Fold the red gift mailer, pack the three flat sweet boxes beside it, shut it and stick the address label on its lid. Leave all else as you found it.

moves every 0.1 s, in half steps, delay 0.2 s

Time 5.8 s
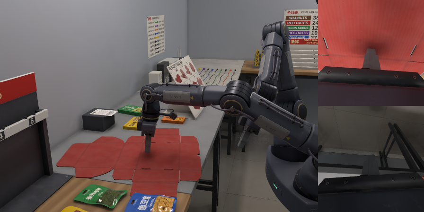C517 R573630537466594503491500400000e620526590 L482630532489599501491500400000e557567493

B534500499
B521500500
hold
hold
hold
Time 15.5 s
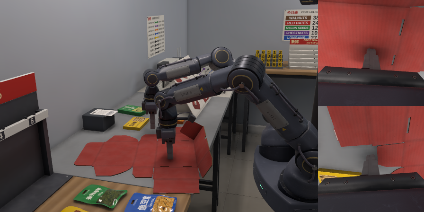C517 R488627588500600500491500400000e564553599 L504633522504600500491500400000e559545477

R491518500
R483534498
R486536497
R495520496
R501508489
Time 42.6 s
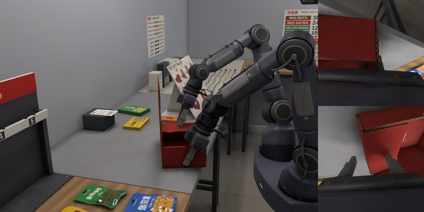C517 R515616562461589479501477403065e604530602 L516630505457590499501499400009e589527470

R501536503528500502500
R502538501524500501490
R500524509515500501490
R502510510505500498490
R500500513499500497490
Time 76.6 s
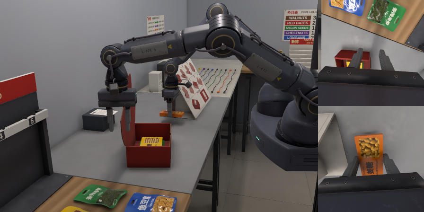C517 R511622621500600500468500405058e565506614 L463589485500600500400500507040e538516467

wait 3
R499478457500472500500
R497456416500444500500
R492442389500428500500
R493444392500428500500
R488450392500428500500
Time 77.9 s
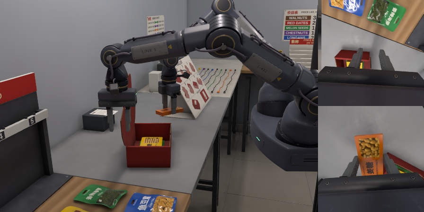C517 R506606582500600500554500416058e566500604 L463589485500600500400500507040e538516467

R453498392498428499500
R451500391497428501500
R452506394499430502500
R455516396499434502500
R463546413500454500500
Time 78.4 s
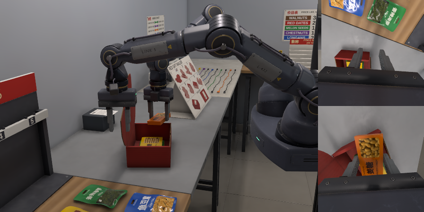C517 R494606554500600500594500465058e553509593 L463589485500600500400500507040e539516467

R471572437500476500500
R484576465
R493560488499498502508
R500532500
hold
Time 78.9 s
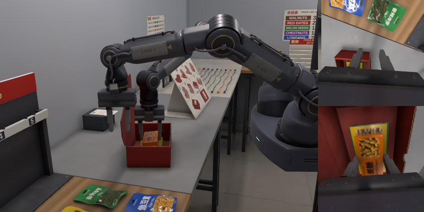C517 R486619537501600500600499493058e542525579 L463589485500600500400500507040e539516467

hold
hold
hold
hold
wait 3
R501498503
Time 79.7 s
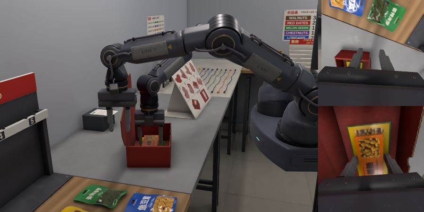C517 R486623536500600500600500493066e541527578 L463589485500600500400500507040e539516467

hold
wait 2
R503448508
R505402518499500502474
R507388546493500501500
R510410574487500500500
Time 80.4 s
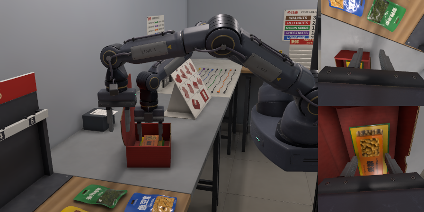C517 R486616538500600500600500493066e542525579 L463589485501600500400501507040e539516467

R509436605479500501500
R511458614475500501500e544482615
R511468623472500502500e546496616
R509470622472500502500e547504605
R502472619474500503500e540516591
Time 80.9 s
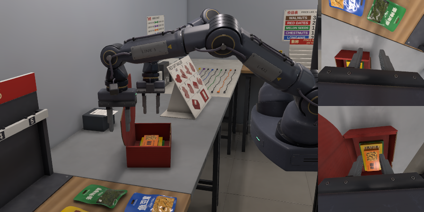C517 R487598560499599484600500493040e552512600 L463589485500600500400500507040e539516467

R487474614475500501500e525530572
R454480598475500501500
R424486570475500501500
R420494541479500501500
R439498519486500502500
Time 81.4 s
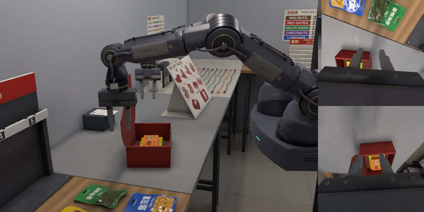C517 R484592587497593464600500493040e560518621 L463588485500600500400500507040e539516467

R467498504
R489498499
hold
hold
hold
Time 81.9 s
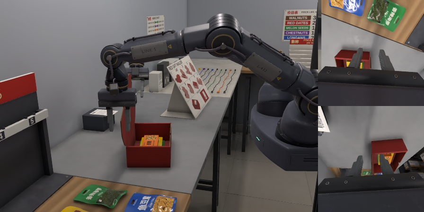C517 R470591593497588453600500493040e551531618 L463589485500600500400500507040e539516467

hold
hold
R504498497
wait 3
R500500469 L504498538
R497500438498500499490 L505498572500502500490
R498498432 L505500576
R500498451500500500460 L506500552500500500460
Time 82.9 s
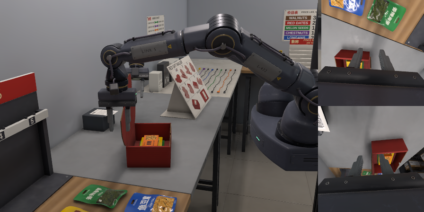C517 R470592590496589454600500493040e550531618 L463589487500600500400500506040e538516468

R502498472 L506498525
R503498490 L505498509
hold
hold
hold
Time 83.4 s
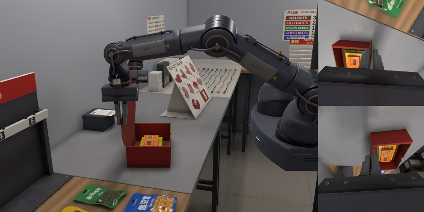C517 R469592580497588453600500493002e549529614 L464589499500600500400501507003e537517475

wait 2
R501498498499500502505 L503498499500500500505e496508494
Le493514483
Le490522475
Le488526474
R503498499 Le490526475
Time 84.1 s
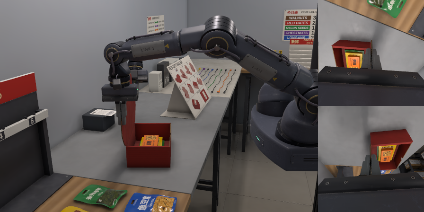C517 R469592580497588453600500493002e549529614 L464589499500600500400500507002e537517473

L502500501502500501500e489528472
Le488530474
Le487532476
L503498499e488534479
R505498498500508500500 L505498498502492501500e491530478
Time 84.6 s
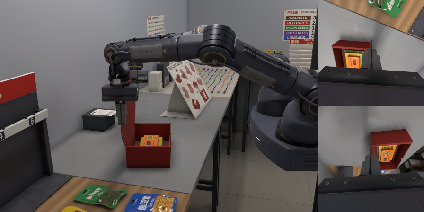C517 R469592580497588453600500493002e549529614 L464589499500600499400500507002e535523466

R515498496500528500500 L513498500502472501500
R526498493499550502500 L524500501502450501500
R537498489500564504500 L533500505503436504500
R542500483498570508500 L539500508503430508500
R542502478497572510500 L539502512505428509500
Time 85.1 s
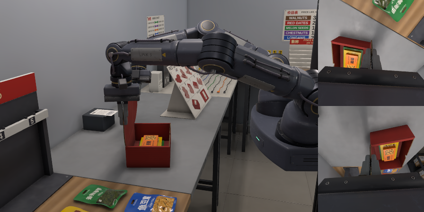C517 R472592579488588455597500475002e555523618 L466589499500600499401499489002e534526460

R540504473497574510500 L539502515506424510500e523468480
R533504469497570510500 L533504518507426508500
R529506468496568509500 L531504519507428508500
R524506469496558509500 L524504519507440508500
R520508472494550508500 L521504517507448508500
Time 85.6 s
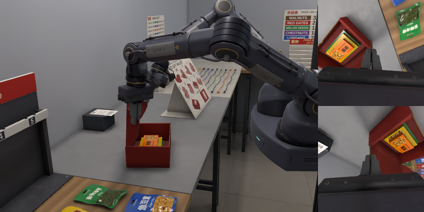C517 R481592574455585472561506421002e570501613 L475589502492600500427494432002e541517454

R518508473494546508500 L521504517509452509500
R516510472493544510500 L520506519510452512500
R514512471495544511500 L518506518510452512500
R514514471493542514500 L519508516511456514500
R516520472492538521500 L522512515512458521500
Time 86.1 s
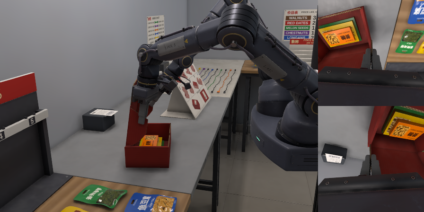C517 R486594568439578492518504402002e573489581 L480591507482598501467495406002e546509456

R518526477495530529500e506554334 L525520512512466530500e529468505
R521534484497518538500 L528526507510480538500
R520538490501506543500 L529530501506492543500
R517538497505498540500 L525532499504498542500
R512536499506496534500 L521530497500502536500
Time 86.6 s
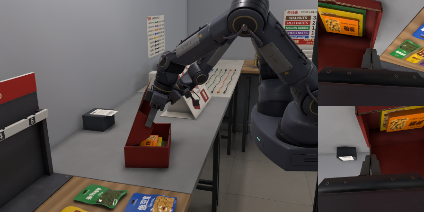C517 R490599563421561509487497401002e576498538 L485596510459591503498502400003e553501458

R511536501507496532500 L519530498499504533500
R509530500505496527500 L515524501500502527511
L510512503502502514500
R503508499501498503500
L503496504500500500500
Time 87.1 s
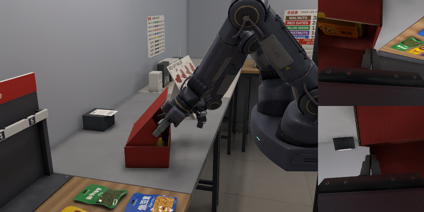C517 R494606563406532509490497401002e570524518 L490604509432573505496502400003e553499464

hold
hold
L510490498
L527470491
L538454481
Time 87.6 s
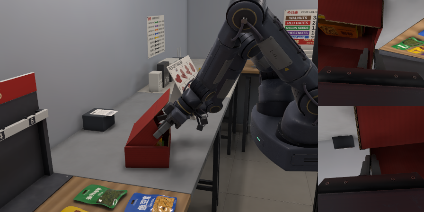C517 R494607563405530509490497401002e569525518 L491604509431572505495502400014e552500464

L536450468
L522450460
L507446459
L498446468497504496500
L495454482492516494500e555472496
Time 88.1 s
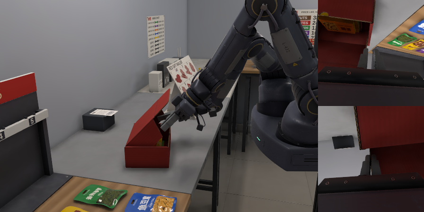C517 R494607563405530509490497401002e569526518 L497594503431572505495503400014e565491458

L495460493487526491500
L494460499486532488500
L493462501486532488500
L494462504486534488500e510506465
L496464505484536488500e499514457
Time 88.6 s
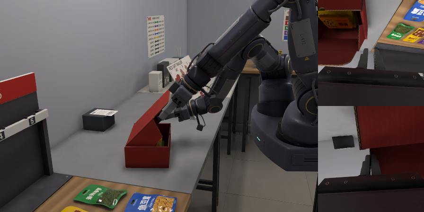C517 R494607563405530509490497401002e569526518 L496582498436577510480496402014e578485456

Re502504496 L496466505484536488540e493518459
L493462519481544484540e477522469
L490458538475558479540e455530483
L492464556471568477540e431536500
L494480566471570477540
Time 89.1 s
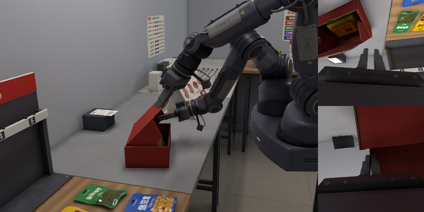C517 R494607563405530509490497401002e570526517 L494573500450585517449488415017e578488447

L496492572469568476534
L495498573469568476500
L498502572471568477500
L498504572471568477500
L498506572474558481500
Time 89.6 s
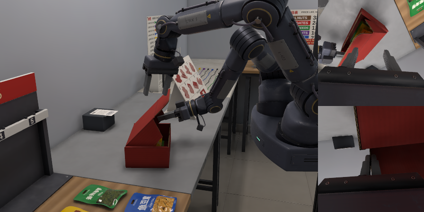C517 R494607563405530509490497401002e570526517 L491568516481597515408488462069e557498453

L499510571480540486500
L501512558490522493500
L503510544
L502506523
L502502510499500502500
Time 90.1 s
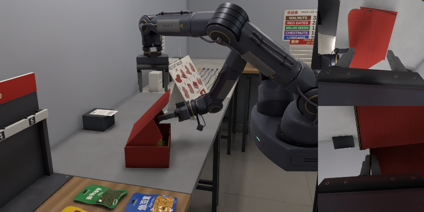C517 R494607563405530509490498401002e570526517 L490570533500600500400500506080e542510474

hold
hold
L501522498
L502544496
L513550495e490514484
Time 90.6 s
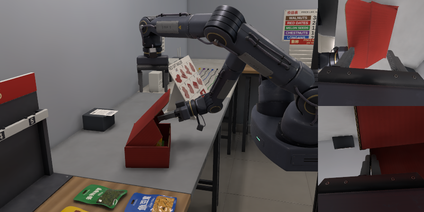C517 R494607563405530509490497401002e570526517 L490571537500600500400500508080e541511477

L523542498
L527544500
L522550500
L515552501
L504552500
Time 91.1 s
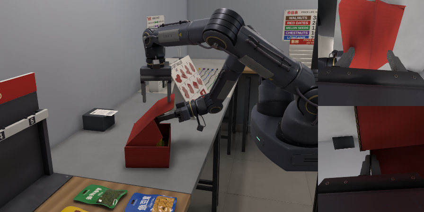C517 R494608563405530509490498401002e570527517 L493582536500600500400500507080e540513474

L493552501
L479554501500500500472
L463556502
L450556502500498504500
L467528504
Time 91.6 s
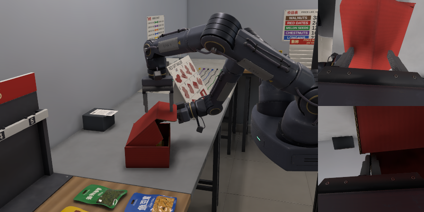C517 R494609563405528509490498400002e569529516 L495591536504600500400504508083e538516474

L483518503
L492518503
hold
R508498497
hold
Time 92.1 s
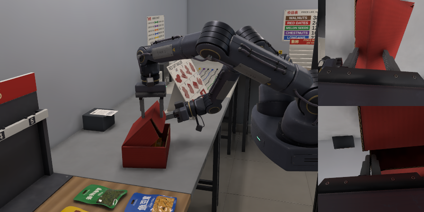C517 R493608563405530509490499401002e569527517 L488596536502600499400502508058e535521477

L496516503501498498495
hold
hold
L499516502503498499500
hold
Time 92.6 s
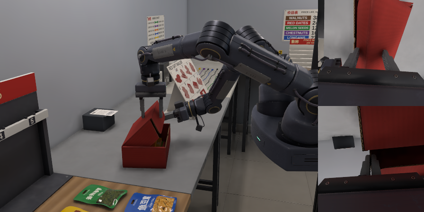C517 R493608563405530509490499401002e570527517 L488596536501600499400501508056e535520477

L499516502
R502498501500500500500
hold
hold
hold
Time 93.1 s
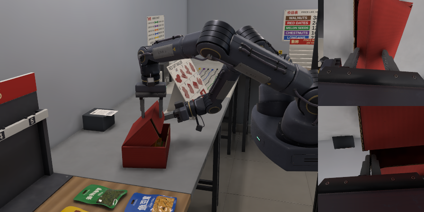C517 R493608563405530510490500401002e570527516 L488596536500600499400500508055e535520477

R502498501497500501510 L500510500502498496510
R511496501496500500509 L502504501
R556482499494498499500 L502502501
R603468504499498497528 L504502500502500501490
R603466539522494495500e531488482 L501508498502502519480
R566478584547490490500e494526490 L497526492501504534500
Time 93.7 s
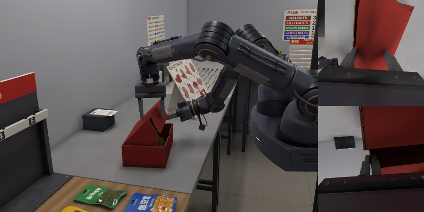C517 R499607563406532509490499401010e571525516 L488596536503600500400503508067e535520477

R517490615562488488500e456552503 L496538485501502538500
R488492621564490487500e446558511 L493554474499496538500
R453496606567492486500e454564508 L499562470498492537500
R415498570567488486500e469566500 L509548491501496534500
R396502549567488486500 L510536498504498533500
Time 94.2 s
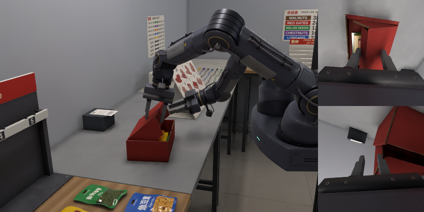C517 R505603583407535514502541409030e569531515 L490601536476597504404475512048e540513472

R391504545567488486500 L510530498503498526537
R389506544567488486500 L524522496498498490500
R391506545565488485500e467588517 L538512494492498454500
R389504544565488485500e465586525 L536508495492500438500e478532487
R396504540564488487500e461562539 L529510496495500442500e460560491
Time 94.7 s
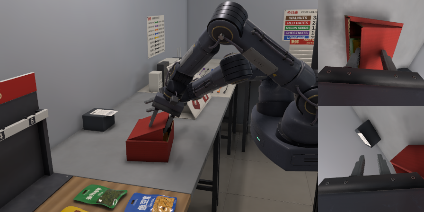C517 R478604596409535524518583447030e561548516 L493608535464593504407463510049e543508475

R417504533552490490500e462530541 L516514499496500458500
R441504525537494492500e471516537 L512520499497500474500
R471500513520496496500 L512526499499500488500
R491500505 L511528501
R500500500 L509522500
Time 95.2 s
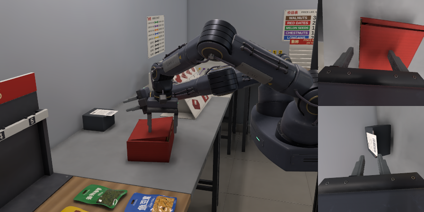C517 R456605604410531531529595489030e552560525 L498611534498600500401498511085e536519473

L504502497
L488466488500500504500
L468430471500500509460
L439426452502500514460
L420454436503500517460
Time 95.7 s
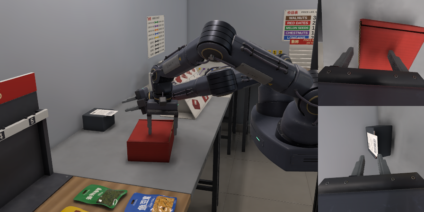C517 R455605604410531531529595490030e552561525 L496610533496600500401496511085e536520473

L409478427503500517500
L410484429501500516460
L424488441500500513460
L450490462501500512460
L475494479501500507461
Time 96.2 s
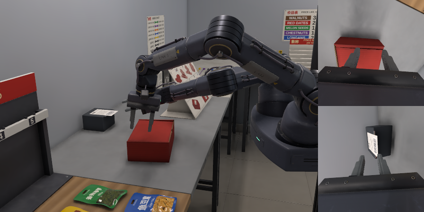C517 R456605604410531531529595490030e552561526 L476601516483599502402483511046e539517463

hold
hold
hold
hold
hold
hold
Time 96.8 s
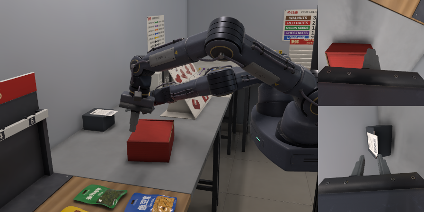C517 R456605604410531531529595490030e552561525 L471600512480598503403479511000e539518461

R503498504 L503498504
hold
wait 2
R486518511502482514490e481544531
R474536521506466529500e459574569
R470550530507458537500e452586599
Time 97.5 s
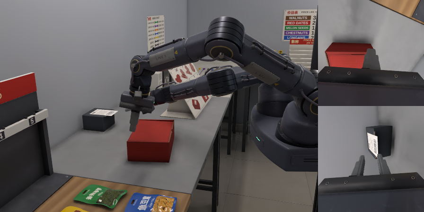C517 R455605604409530530529595490030e551561526 L471600513480598503403479511000e539518461

R467542526507458537500e452562617 Le495508497
R454528517506472529500e458526609
R440508509503488521480e470496583
R455496500e483488548
R482496500
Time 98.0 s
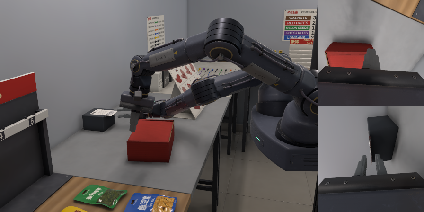C517 R445615610400503502503600500013e541575548 L471600513480598503403479511000e538518461

hold
R497494501
R505474503e494468504
R509448500e495442496 L503498499
R514418498
